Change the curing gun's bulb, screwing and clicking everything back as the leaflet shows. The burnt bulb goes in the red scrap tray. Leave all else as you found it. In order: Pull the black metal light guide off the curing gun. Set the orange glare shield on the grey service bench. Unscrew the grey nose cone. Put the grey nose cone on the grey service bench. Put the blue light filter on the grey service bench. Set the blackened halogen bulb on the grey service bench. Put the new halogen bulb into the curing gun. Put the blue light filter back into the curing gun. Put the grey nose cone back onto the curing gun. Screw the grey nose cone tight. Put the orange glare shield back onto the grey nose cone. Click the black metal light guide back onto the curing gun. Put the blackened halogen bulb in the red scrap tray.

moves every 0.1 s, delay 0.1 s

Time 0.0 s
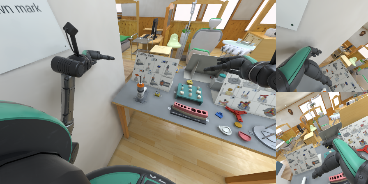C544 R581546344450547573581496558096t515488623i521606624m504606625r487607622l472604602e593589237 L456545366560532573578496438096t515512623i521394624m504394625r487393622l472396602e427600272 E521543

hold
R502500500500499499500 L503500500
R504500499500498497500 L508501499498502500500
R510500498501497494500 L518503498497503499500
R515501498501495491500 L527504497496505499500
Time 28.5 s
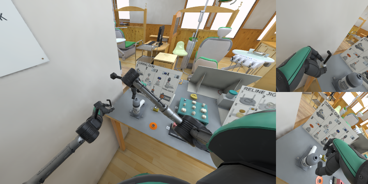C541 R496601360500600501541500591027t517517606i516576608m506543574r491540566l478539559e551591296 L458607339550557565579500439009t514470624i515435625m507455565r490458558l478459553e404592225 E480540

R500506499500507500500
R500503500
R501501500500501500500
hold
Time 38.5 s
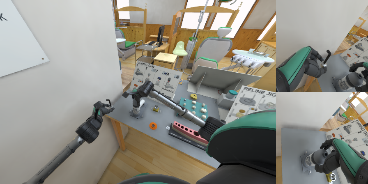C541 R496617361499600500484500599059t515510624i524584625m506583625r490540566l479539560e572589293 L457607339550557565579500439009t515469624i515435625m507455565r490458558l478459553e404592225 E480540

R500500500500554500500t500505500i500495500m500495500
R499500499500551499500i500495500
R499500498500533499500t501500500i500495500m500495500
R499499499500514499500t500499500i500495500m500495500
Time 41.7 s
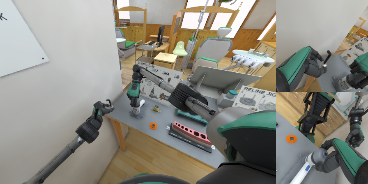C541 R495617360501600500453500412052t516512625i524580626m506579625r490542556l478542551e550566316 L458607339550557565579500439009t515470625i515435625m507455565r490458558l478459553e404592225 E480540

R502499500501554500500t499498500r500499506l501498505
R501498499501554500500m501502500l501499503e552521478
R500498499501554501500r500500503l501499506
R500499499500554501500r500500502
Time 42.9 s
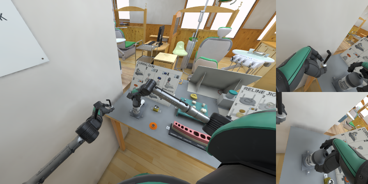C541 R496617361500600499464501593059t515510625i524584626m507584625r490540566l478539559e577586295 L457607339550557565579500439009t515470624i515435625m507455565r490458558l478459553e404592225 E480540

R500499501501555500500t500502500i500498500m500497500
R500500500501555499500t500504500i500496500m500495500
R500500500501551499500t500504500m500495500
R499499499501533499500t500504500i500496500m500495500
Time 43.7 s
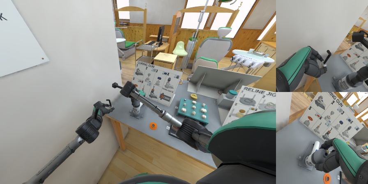C541 R496617360500600500549500587047t515514625i524576626m507577626r490540566l478539559e554592295 L457607339550557565579500439009t515470624i515435625m507455565r490458558l478459553e404592225 E480540

Rt500510499i499495499m500495499r500500498l501500499
R499500500500488500500t500518497i499493498m500492498r500500497l501500497
R499499500500468500500t501518497i499491499m499491498e532495500
R499499500500453500500t501518497i499490499m500490498r500500497
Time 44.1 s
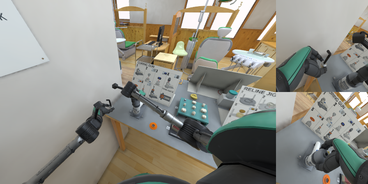C541 R496617361501600500531500595045t514516624i524576625m506576625r490540564l479540557e560591295 L457607339550557565579500439009t515470624i515435625m507455565r490458558l478459553e404592225 E480540

R500499500500447500500t502518497r500500497l501500498
R499499500499446500500i499490498l501500498
R499500500499446500500r500500497l500500498
R499500500499446500500l500500498
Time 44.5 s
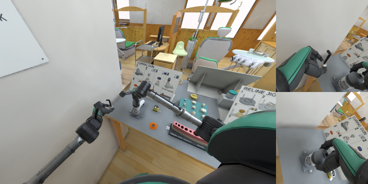C541 R496617361502600500466501594045t515516624i524575626m506576626r490540561l479540555e573588294 L457607339550557565579500439009t515470624i515435625m507455565r490458558l478459553e404592225 E480540

R499500499499446501500
R499500500499446501500r500501497l500501498
R499500500499446501500
R500500500499446500500
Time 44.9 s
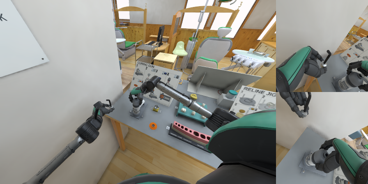C541 R496617361501600500410501545045t515515624i524575625m506575625r490540558l479540553e582579298 L457607339550557565579500439009t515470624i515435625m507455565r490458558l478459553e404592225 E480540

R499500500499446500500i499492499r500501499l500501499
R499500500499446500500
R500500500499446500500
R500500500499446499500t499519497m500492498r499501499l500501499
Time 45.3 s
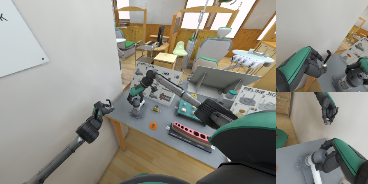C541 R495617361500600501408500461045t516515625i524575625m506575625r490541557l478541552e569573309 L457607339550557565579500439009t515470624i515435625m507455565r490458558l478459553e404592225 E480540

R499500500499446499500
R499500500499446499500
R499500500500446499500
R499500500500458499500t499509499i499495500m500496499
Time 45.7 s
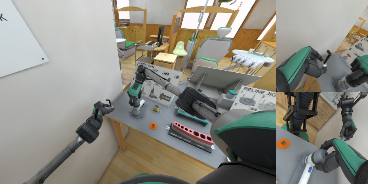C541 R495616360499600500452500413045t516515625i524575625m507575625r490542556l478542551e553567316 L457607339550557565579500439009t515470624i515435625m507455565r490458558l478459553e404592225 E480540

R499500501500478499500t500499500i500499500m500499500
Ri500501500m500501500
Rt499498500i500501500m500501500
R500501500501511499500t499498500i500502500m500502500
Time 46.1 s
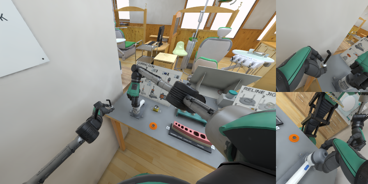C541 R495616360499600500479500402049t517514625i525577626m507577626r490542556l478542551e542561318 L457607339550557565579500439009t515470624i515435625m507455565r490458558l478459553e404592225 E480540

R500501500501531499500t499497500i500502500m500503500
R501500500500547499500t499495500i499507500m500507500r500500503l500499501
R502499500500554500500t499497500i499506500r500499503l501497503e553525485
R502499500500555501500t499499500i499504500m500504500r500498507l501498506
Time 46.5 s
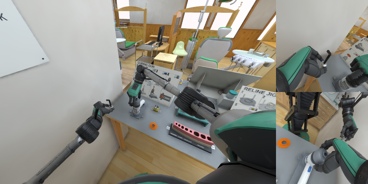C541 R495617360501600500437501422057t516510625i524582626m507581626r490542557l478542551e552567315 L457607339550557565579500439009t515470624i515435625m507455565r490458558l478459553e404592225 E480540

R501499499501554501500l501499504
R500499500501554501500r500500504l500500502
R500500500501554501500r500501503l500500502
R500500499500554501500r500500502
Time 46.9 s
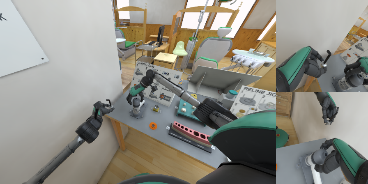C541 R496616361501600500400501497059t515510625i523584626m507584626r490540564l478540556e576576304 L457607339550557565579500439009t515470624i515435625m507455565r490458558l478459553e404592225 E480540

R500499499501554501500r500500502
R499499500501554501500l501500502
R499499500501554501500r500500501
R500499500501554501500
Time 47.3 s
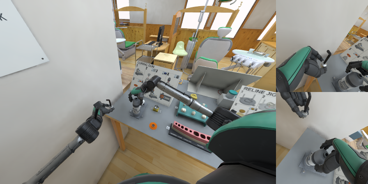C541 R496616361500600499426501567059t515510625i523584626m507584626r490540566l479540559e583579298 L457607339550557565579500439009t515470624i515435625m507455565r490458558l478459553e404592225 E480540

R500499500502554500500l500499501
R500500501501554500500
R500500501501555500500
R500500500501555499500t500504500i500496500m500495500
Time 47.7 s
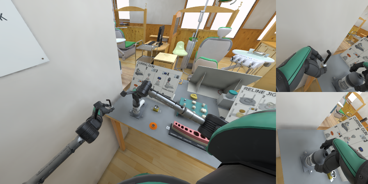C541 R496617361499600499493500600059t515510625i523584626m507584626r490540566l478539560e572588295 L457607339550557565579500439009t515470624i515435625m507455565r490458558l478459553e404592225 E480540

R500499499501555499500
R500499499500543499500t500504500m500495500
R499499499500522499500t499504500i500495500m500494500
R500500500500507498500t499504500i500495500m500494500
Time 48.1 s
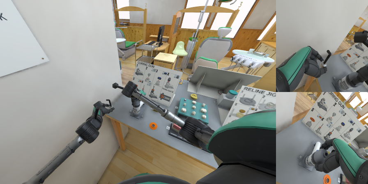C541 R496616360499600500548500588050t515514625i523580626m507578626r490540566l478539560e556591296 L458607339550557565579500439009t515470624i515435625m507455565r490458558l478459553e404592225 E480540

R501500500t500504500i500495500m500499500
Rt500499499i500494499
R500500499500488500500t500504499i500497499m500497498e514497501
R500500500500468500500t500510499i500495499m499492498r500500498l501501498
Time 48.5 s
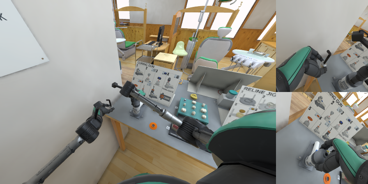C541 R496616361500600500545500590048t515514624i524576626m507577626r490540566l478539560e557591296 L457607339550557565579500439009t515470624i515435625m507455565r490458558l478459553e404592225 E480540

R501499499499452500500t501518498i499492499m499490498r500500497
R501499499499447500500t501519497i499491499l501500497
R500499499500446500500m500491498r500500497l501500497
R500500499500446500500t499518497i499490498r500500497
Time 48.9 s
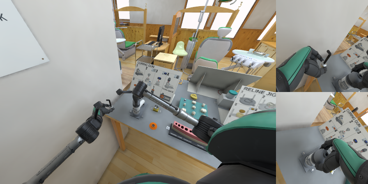C541 R496617361501600500476500597045t517516624i524576626m506576626r490540563l479539557e575586295 L457607339550557565579500439009t515470624i515435625m507455565r490458558l478459553e404592225 E480540

R500500500499445500500m500490497l500500498
R500500500499446500500t499517497r500500497l500500498
R501500500499446501500
R501500500499446501500m500491498r500501497l500501498
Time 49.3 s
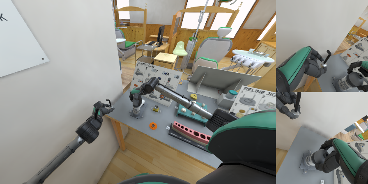C541 R496616361501600500415501553045t515515624i523575625m506576625r490540560l479539554e583578299 L457607339550557565579500439009t515470624i515435625m507455565r490458558l478459553e404592225 E480540

R501500501499446501500
R501500501499446500500
R500500501499446500500r500501498l500501498 Lt502493498i500506499
R500500501499446500500
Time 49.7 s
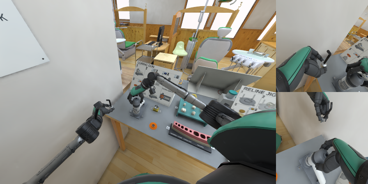C541 R496616361501600500402501480045t516515624i524575625m506575625r490541558l478541553e574574307 L457607339550557565579500439009t515469624i515435625m507455565r490458558l478459553e404592225 E480540

R500500501499446500500
R500500501500446500500
R499500501500446499500t498518497i499491499r500502499
R499500501500445499500
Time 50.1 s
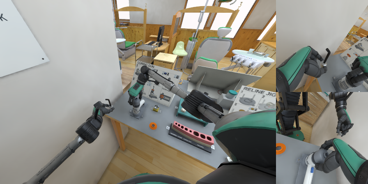C541 R496616360499600501435500424045t516515624i524575625m506576625r490541556l478541551e560569314 L457607339550557565579500439009t516469624i515434626m507455565r490458558l478459553e404592225 E480540

R499500501499457499500t499509499i500495499m500495499r500501500
R499500501499477499500t500499500i500499500m500499500r500499500 Lt499495499i501507498
Ri500501500m500501500
R499500500t499498500i499501500m500501500r500499500
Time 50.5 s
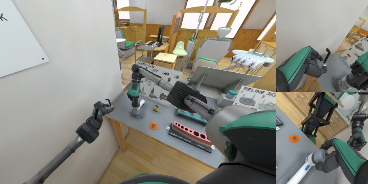C541 R496616360500600500479500402048t517514624i524577625m506577625r490542556l478541551e543561318 L457607339550557565579500439009t515469624i515435625m507455565r490458558l478459553e404592225 E480540

R499500500500511499500t499498500i500502500m500502500
R499500500500532499500t499497500i500502500m500503500
R501500500500547500500t499496500i500506500m500506500r500499502l500500502
R502499500501553500500t499497500r500499506l500499503e556524485
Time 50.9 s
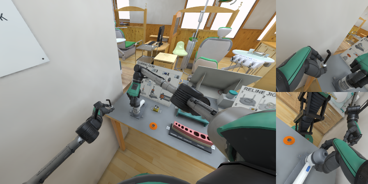C541 R495616360501600500452500412052t516512625i524579625m506579625r490542556l478541551e548563317 L457607339550557565579500439009t515470624i515435625m507455565r490458558l478459553e404592225 E480540

R502499500501554501500t499499500l501498506
R501499499501554501500i500501500
R500499499500554501500r500500502l500500503
R499499499500554501500r500500502l500500502
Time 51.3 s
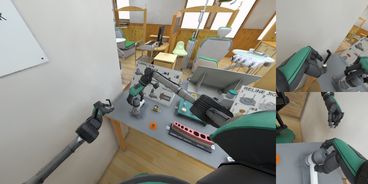C541 R496616361501600500405501469059t515510625i524583625m506583625r490541562l479539557e569572310 L457607339550557565579500439009t515470624i515435625m507455565r490458558l478459553e404592225 E480540

R500500500501554501500l500500502
R500500500501554501500r500500502
R500499499501554501500r500500502
R499499499501554500500
